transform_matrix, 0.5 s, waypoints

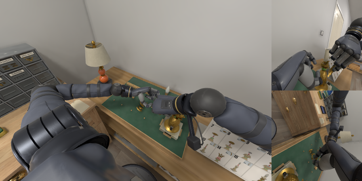R 371 111 226, 42 8 -90, -38 92 -10, 0, tips 15 38 124, 16 55 126, 6 44 72, -10 40 64, -22 39 58. L 415 163 210, -2 -88 -47, -84 27 -47, 13, tips 17 -27 106, 18 -67 108, 6 -43 74, -10 -40 66, -21 -39 59. Base. Camera 113 51 612, 55 44 -71, 63 -78 0
right matrix: -0.824 -0.381 0.420 0.371 -0.386 0.919 0.076 0.111 -0.415 -0.099 -0.904 0.226; gripper: 0.000; thumb: 0.015 0.038 0.124; index: 0.016 0.055 0.126; middle: 0.006 0.044 0.072; ring: -0.010 0.040 0.064; little: -0.022 0.039 0.058
left matrix: -0.544 -0.839 -0.021 0.415 -0.381 0.269 -0.885 0.163 0.748 -0.473 -0.466 0.210; gripper: 0.013; thumb: 0.017 -0.027 0.106; index: 0.018 -0.067 0.108; middle: 0.006 -0.043 0.074; ring: -0.010 -0.040 0.066; little: -0.021 -0.039 0.059
base: 0.000 0.000 0.000

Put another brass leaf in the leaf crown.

right matrix: -0.435 -0.777 0.455 0.355 -0.800 0.565 0.201 0.084 -0.413 -0.276 -0.868 0.214; thumb: 0.015 0.040 0.124; index: 0.016 0.054 0.125; ring: -0.010 0.040 0.065; little: -0.021 0.039 0.058
left matrix: -0.544 -0.839 -0.021 0.415 -0.381 0.269 -0.885 0.163 0.748 -0.473 -0.466 0.211; middle: 0.007 -0.043 0.074; ring: -0.010 -0.040 0.065
